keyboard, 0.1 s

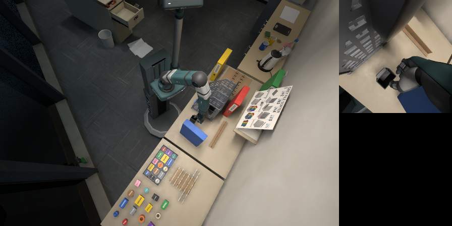R 281 1373 491, -51 80 33, 67 60 -43, 13, tips 16 42 123, 23 70 100, 5 72 105. Base. Camera 2286, 3 93 36, 100 -3 0

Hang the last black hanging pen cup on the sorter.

> f6 x2
